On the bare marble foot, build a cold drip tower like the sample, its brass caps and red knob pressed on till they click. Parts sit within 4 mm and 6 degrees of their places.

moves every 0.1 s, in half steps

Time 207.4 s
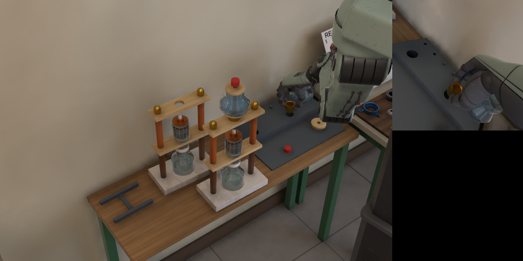C543 R582853670500600500421500562030t519532649i531581650m508582650r486549573e599775573

R475432481500504500500t503526492i498486496r500501497
R459442471500506500500r500501497
R447448460500506500500r500501497
R436446452499508502500
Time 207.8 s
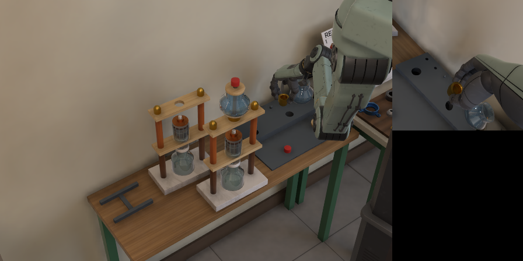C543 R573840662500600501424499565030t519532649i531581650m507582650r486550569e595782562

R427444447499508502500r500501498
R426442446500508500500
R426442446500508500500
R427444447497508500500
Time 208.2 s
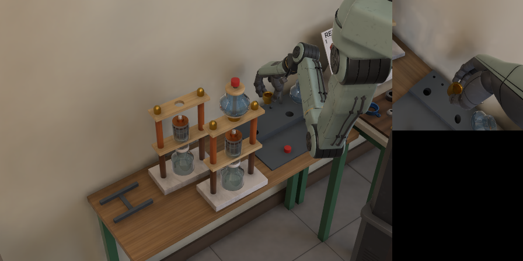C543 R556827650500600501429499570030t519532649i531581650m507582650r486551568e589787549

R428444446497508500500
R427444447499508502500
R433450452
R449460461499502502500
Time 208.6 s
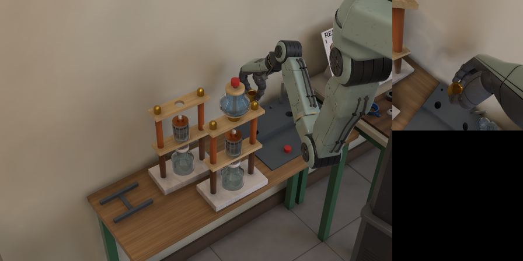C543 R541815639500600501432499574030t519532649i531581650m507582650r486551568e585789542

R465472476499502502500
R484488491
hold
R502500501500500500500
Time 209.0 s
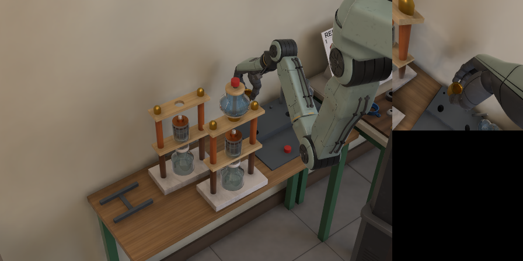C543 R538813637499600500433499574030t519532649i531581650m507582650r486551568e584790541

hold
hold
R500496500
R500484500e500484500
R500466500e500466500
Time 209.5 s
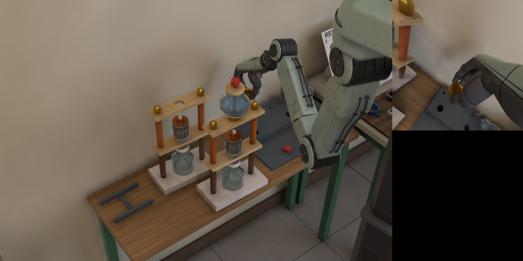C543 R538812637500600500433499574030t519532649i531581650m507582650r486551568e584788541

R500454500e499456502
R501450498e499456504
R501452498e499458504
R500460500e500460500
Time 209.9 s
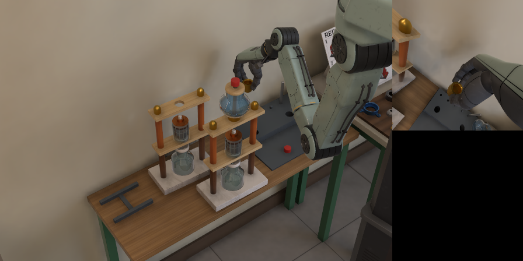C543 R538802636500600500433499574030t519532649i531581650m507582650r486551568e584779542

R499474502e501464496
R500492500
hold
hold
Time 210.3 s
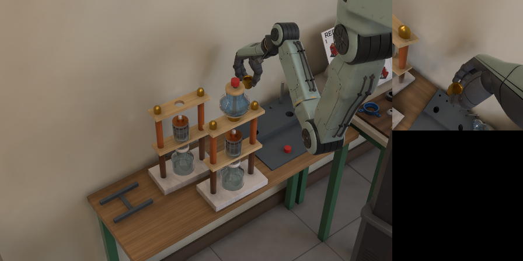C543 R538798636500600500433500574030t519532649i531581650m507582650r486551568e584774541

hold
hold
R495466496500502500500
R484432491498502499500
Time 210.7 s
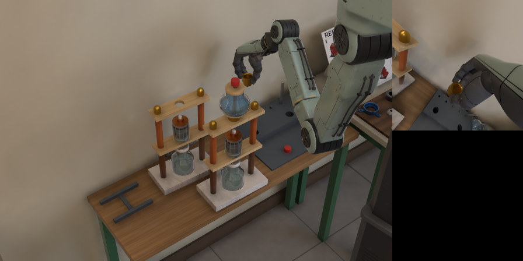C543 R537793636500600500434499575030t519532649i531581650m507582650r486551568e584774542

R461424478498504499500
R438432463498506499500
R422444451500508500500
R413456446500508500500
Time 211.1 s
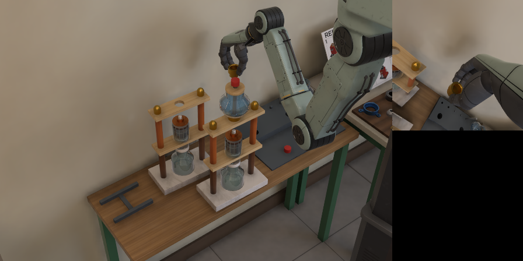C543 R523779627500600500438500578030t519532649i531581650m507582650r486551568e578773545

R411464445500506500500
R411464445499508502500
R411464445499508502500
R411466445500508500500
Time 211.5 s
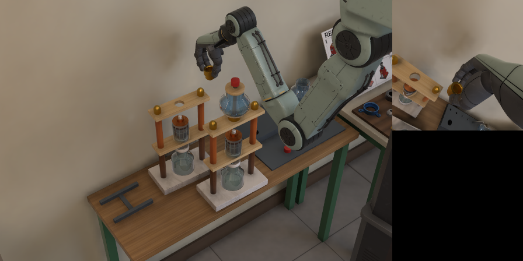C543 R506773617500600500442500582030t519532649i531581650m507582650r486551568e568771544

R411468445500506500500
R411478445499506502500
R419512451499506502500
R435544460499506502500
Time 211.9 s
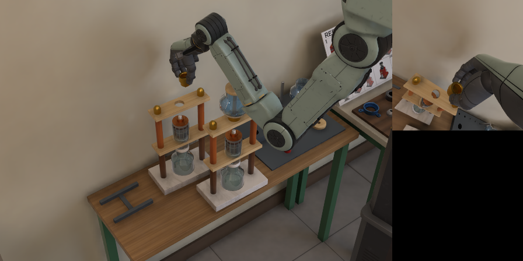C543 R485771604500600500447500585030t519532649i531581650m507582650r486551568e558769542

R461558475500504500500
R486556489500502500500
R500534497t502525492m501487495r500501500
hold
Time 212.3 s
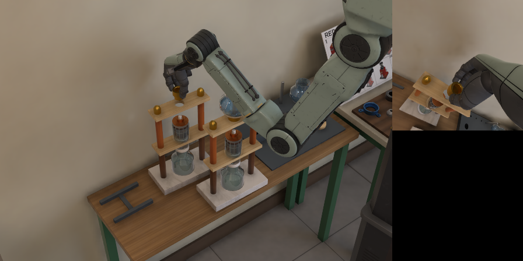C543 R481781601500600500449501586030t519532649i531581650m508582650r486551568e560770537

R502500501
hold
hold
R500500500
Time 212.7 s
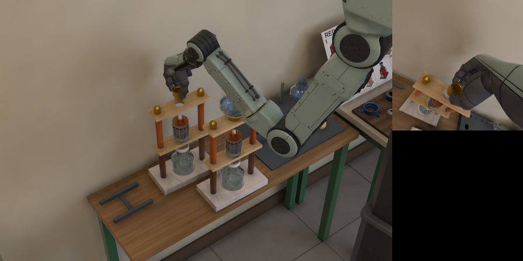C543 R481781601500600500448500586030t519532649i531581650m509582650r486552568e560771537

R500502500
R501506498
R501510498
R500510500
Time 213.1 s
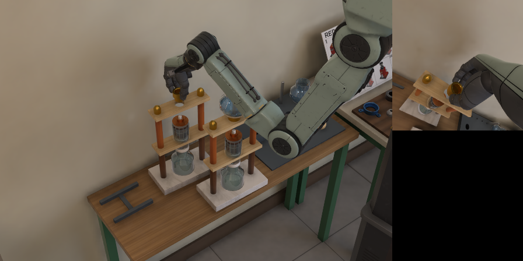C543 R481782601500600500448500586030t519532649i531581650m509582650r486552568e561771537

R500510500
R500510500
R500510500
R500510500t503525492
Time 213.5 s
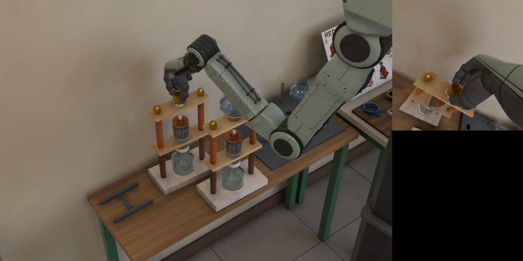C543 R481785601500600500448500586030t519532649i531581650m509582650r486552568e562771536

R500510500
R500510500
R500510500
R501510498
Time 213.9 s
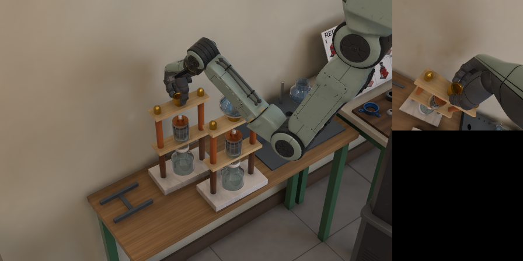C543 R481788601500600500448500586030t519532648i531581650m509582650r486552568e562772535

R501510498
R500510500
R500510500
R500510500
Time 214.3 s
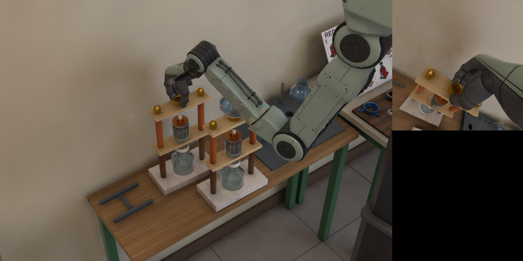C543 R481790601500600500448500586030t519532648i531581650m509582650r486552568e563772535

R500506500
Rt504526492
hold
hold
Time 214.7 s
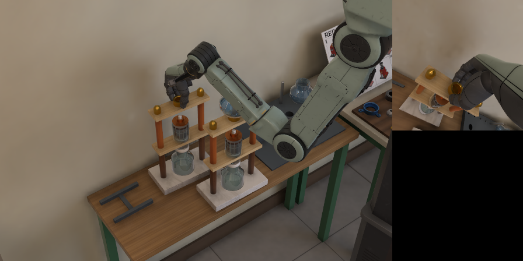C543 R481791601500600500448500586030t520532649i531581650m509581649r486552568e564772534

Rt502518495i498490497m499491497
Rt500505499i500497499m500498499
R500500500t499500500i500501500m500501500
Rt500499500
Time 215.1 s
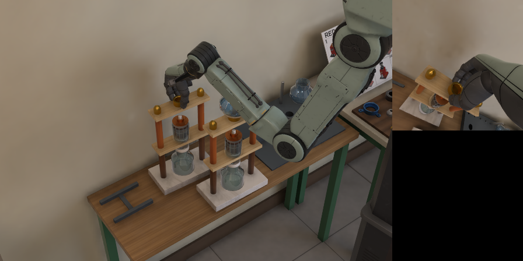C543 R481791601500600500448500586033t520530649i531582650m508582650r486552568e564772534

Ri500501500m500501500
Ri500501500m500501500
Rt500498500i500503500m500503500
R500498500t500493500i499508500m500508500r500498504
R500494500t500489500i499512500m500510500r500497507
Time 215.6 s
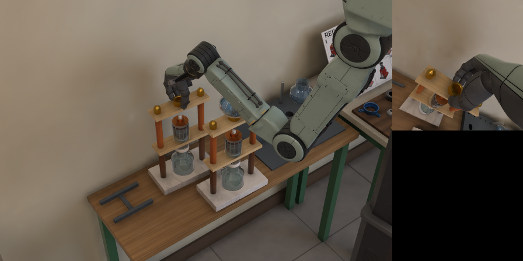C543 R481790601500600500448500586044t520525649i531588650m508589650r486551570e564772534

R500486500t500488500i499512500m500511500r500497508
R502460501i500507500m500506500r500499507
R506438505i500502500r500500505
R530440523t500499500r500500503
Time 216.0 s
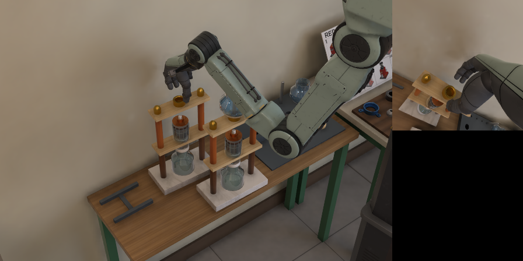C543 R482781602500600500448500586062t520516649i530597650m508597650r486549579e561771537

R555458544
R572492554
R578526559
R581540562
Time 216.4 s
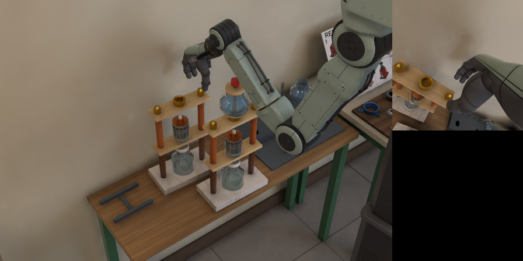C543 R496780613500600499448500586062t520516649i530597650m508597650r486548579e566772540

R580542560
R578542559
R580542560500502500500
R580542560500506500500
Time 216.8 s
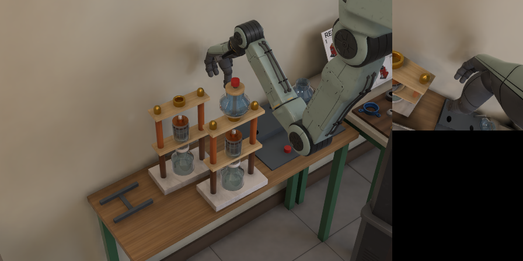C543 R516790628500600499449501586062t520516649i530597650m508597650r486548579e575773541

R580542561503510500500
R578540559503514500500
R580540561501516498500
R577542561501518498500
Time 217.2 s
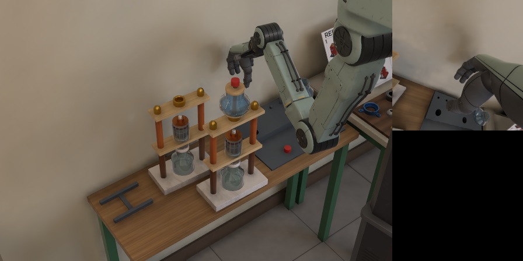C543 R532798640500600499457501590062t520516649i530597650m508597650r486548579e580774542

R577542561501520498500
R580540560501520498500
R580540561503520500500
R578540562503522500500
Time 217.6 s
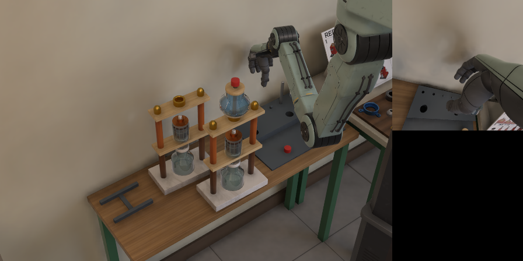C543 R552809655499600499473501596062t520516649i530597650m508597650r486548579e583773546

R578540562501522498500
R577540561501522498500
R577540561503522500500
R578540562503522500500
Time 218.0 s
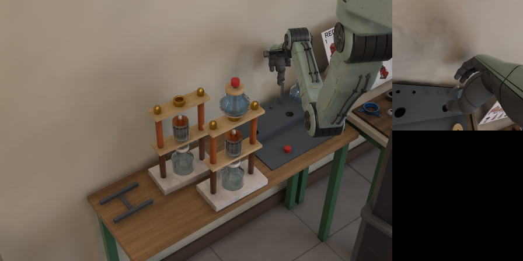C543 R567817667499600499487501599062t520516649i530597650m508597650r486548579e587770554

R578540562501522498500
R578538562501520498500
R577538561503520500500
R575540560503518500500
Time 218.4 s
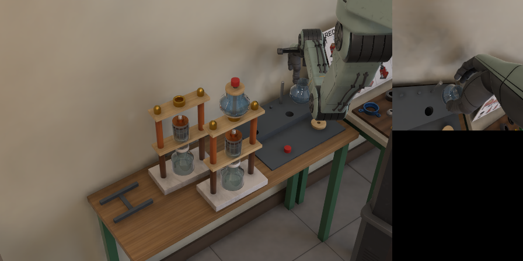C543 R587827682499600499504501600062t520516649i530597650m508597650r486548579e591765565

R570540556502514497500
R551544542502512497500
R525546524501508498500
R508530509
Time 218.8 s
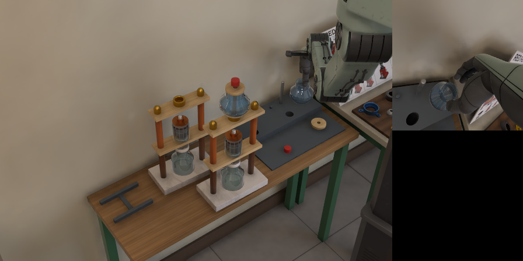C543 R597837690499600499511501599062t520516649i530597650m508597650r486548579e594758576

R499508502503502500500
R497498500
hold
hold
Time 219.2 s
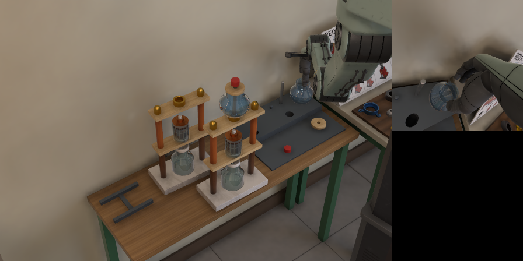C543 R597837690499600500512500599062t520516649i530597650m508597650r486548579e594758577

hold
R496504499
R493510500
R494516501501498498500
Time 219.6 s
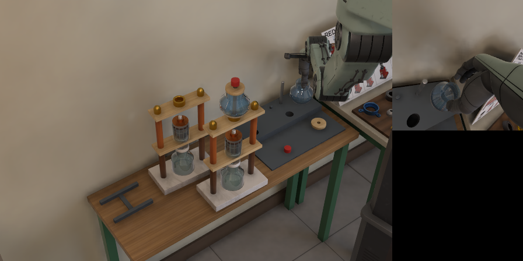C543 R596839690500600500512500599062t520516649i530597650m508597650r486548579e594757577

R499522502
R500530500
R500532500
R500522500
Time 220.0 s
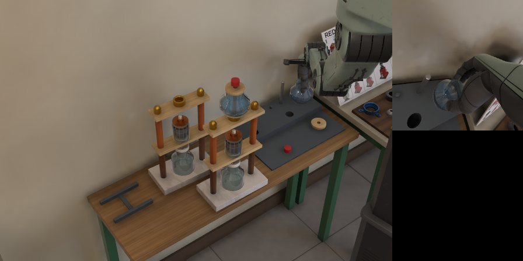C543 R596846690500600500511500599062t520516649i530597650m508597650r486548579e594755580

R500506500
hold
hold
Rt500502500i500498500m500498500
Rt500505500i500495500m500495500
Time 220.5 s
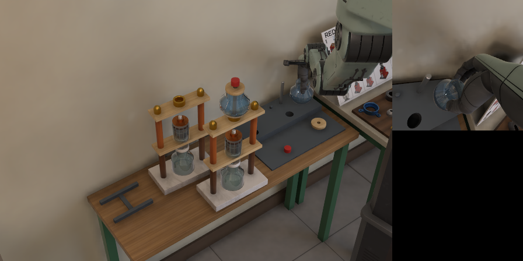C543 R596846690500600501511499599061t520516649i530596650m508596650r486548579e594755580

Rt500505500
Rt500505500i500495500m500495500
Rt500504500i500495500m500495500
Rt500504500i500495500m500499500
Rt500504499i500498499m500498499
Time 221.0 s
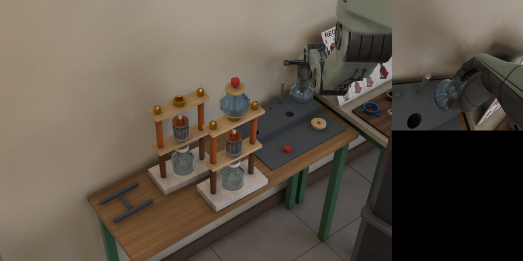C543 R596846690500600501511499599050t520521649i531589650m508591650r486548579e594755580

Rt501517497i499493499m500493498r500500498
Rt502528493i499487497m499487496r500500496
Rt502531492i499485497m499485496
R500494500t502532492i499483496m499483495r500500497
R499476502t502531492r500500497
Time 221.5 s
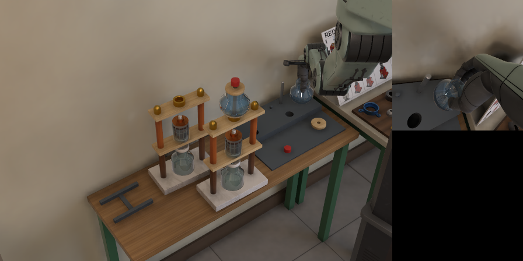C543 R596846690500600501511499599047t520523648i531589650m508590649r486548575e594755580

R499452502r500500497
R500428500498496499500i498484497r500501497
R500414497498494499500r500501497
R500402500500494500500
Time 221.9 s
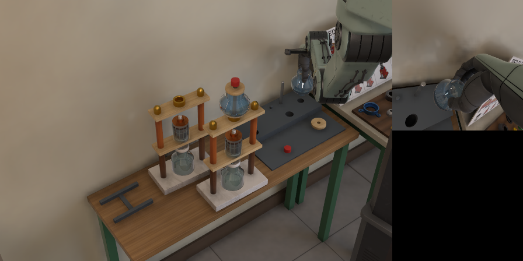C543 R596831690501600501509499600046t519523648i531588650m508589649r486549571e594759575

R500398500499492502500t503532492r500501497
R492392497499492502500
R486394489498490499500
R473400479498490499500r500502498
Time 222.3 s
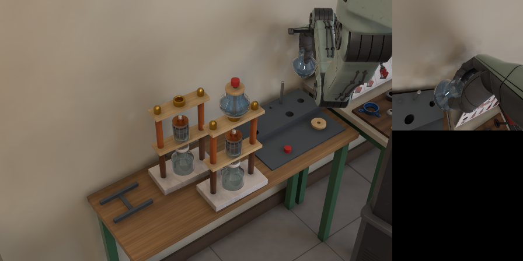C543 R594808689501600501503499600046t519523649i531588650m508589649r486550569e594760573

R460406470499490502500
R446416459499488502500
R436428452498488499500
R427444444497488500500
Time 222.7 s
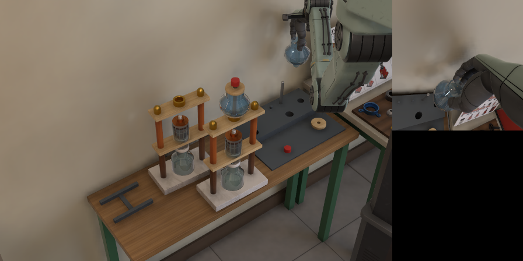C543 R585791682500600501496499600046t520523649i532588650m507589649r486552567e590763569

R422456441497488500500
R419464438497488500500
R417468437497488500500
R417468437499488502500
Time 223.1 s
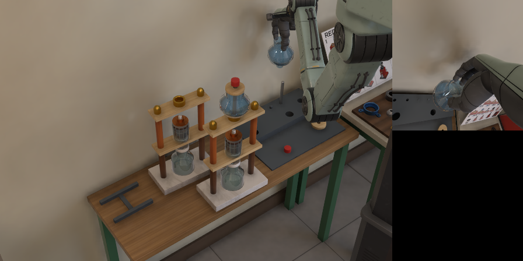C543 R566781667501600501486499599046t520523649i532588650m507589649r486552567e585766563

R416468436499488502500
R416470436497488500500
R417468437497488500500
R417468437497486500500
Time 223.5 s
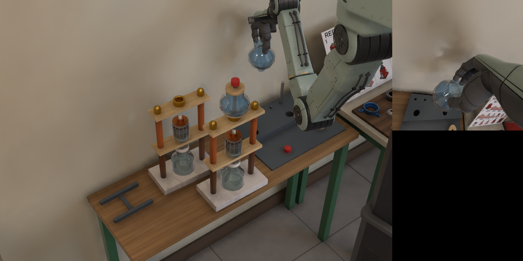C543 R550775655500600501479499598046t520523649i532588650m507589649r486552567e579768558

R417468437497486500500
R417468437499488502500
R416468436499488502500i497484496m501485496
R416468436498488499500
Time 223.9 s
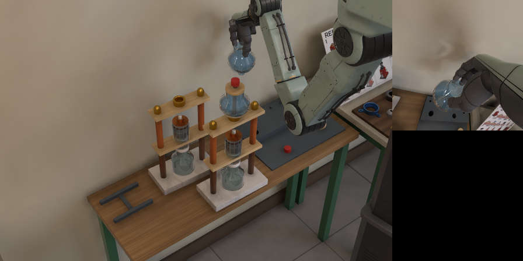C543 R530767639500600501468499595046t520523649i532588650m507589649r486552567e572768555

R416468439498488499500
R419468438499488502500
R419468438499488502500
R419468438499490502500
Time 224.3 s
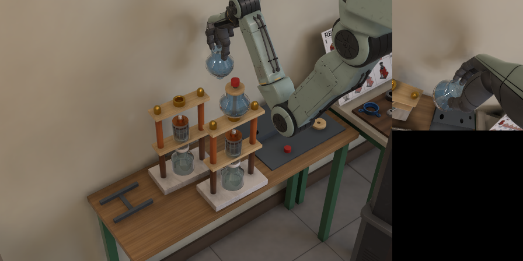C543 R511760625501600501460500592046t520523649i532588650m507589650r486552567e563767553

R417466437499490502500
R417466437500490500500
R418468435498490499500
R422482438497492500500
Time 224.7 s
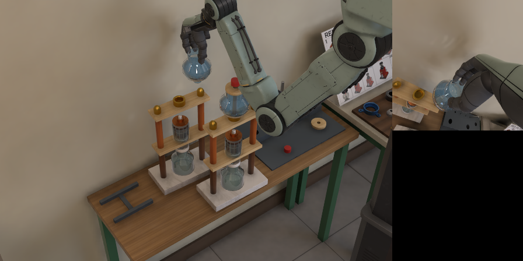C543 R493753611501600501453500588046t520523649i532588650m507589650r486552567e551763551

R425500443499492502500
R447524457499494502500
R474542478499496502500
R492538494
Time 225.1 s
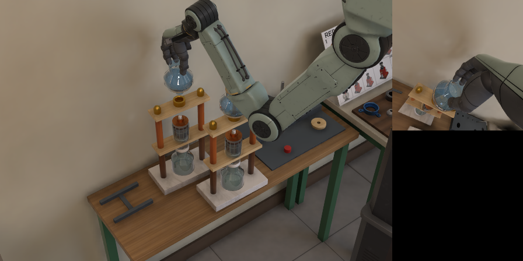C543 R481758601501600500450500586046t520523649i532588650m507589650r486552567e548764545

hold
R502500501i496483496
hold
R500498500500498500500
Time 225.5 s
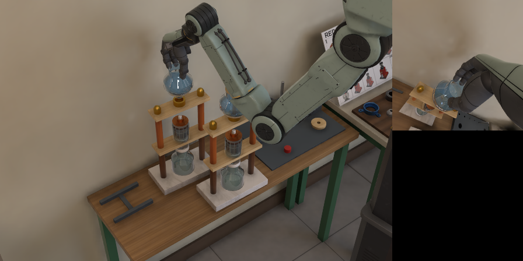C543 R481760601500600500449500586046t520523649i531588650m507588650r486552567e549764544

R501500498502498501500
R501502498504500501500
R501504498
R501508498
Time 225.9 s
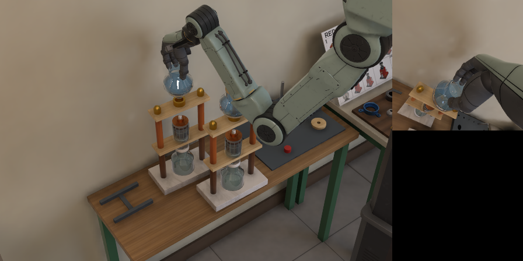C543 R481761601500600502449499586046t520523649i531588650m507588650r486552567e550765543

R500510497
R500510500
R500510500
R500510500
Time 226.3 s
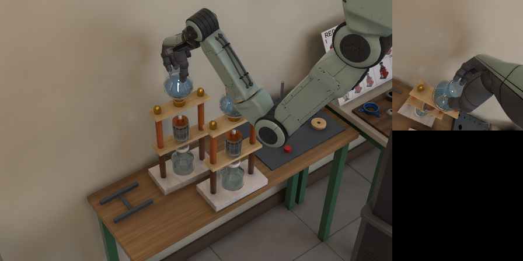C543 R481763601500600502449499586046t520523649i531588650m507588650r486552567e552766542

R501510498
R501510498
R500510500
R500510500
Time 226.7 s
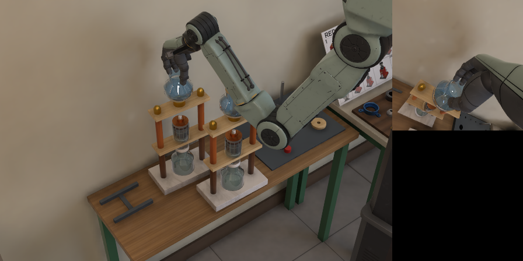C543 R481766601500600502449499586046t520523649i531588650m507588650r486552567e553767541

R500510500
R500506500
R500504500
hold
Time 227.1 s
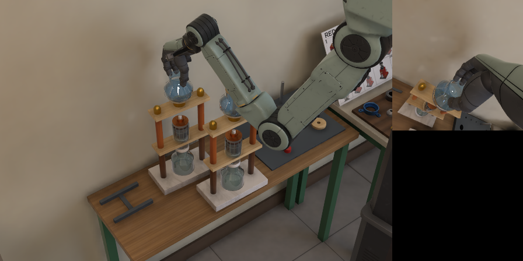C543 R481767601500600502449498586046t520523649i531588650m507588650r486552567e554767541

hold
Rt502519496i498490498m501491498
R500502500t500503500i500498500m500498500
Rt500499500i500501500m500501500
hold
Rt500500499i499501500m500501500
Ri500501500m500501500
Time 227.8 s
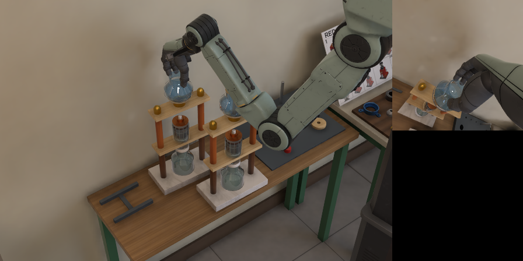C543 R481767601500600502449499586051t520520648i531590650m507590650r486552567e554767541

Rt500497500i500504500m500504500
R500498500t500493500i500508500m501509500r500498505
R500494500t500492501i500508500m501509500r500496508
R500484500t500495500i500505500m501504500r500497509
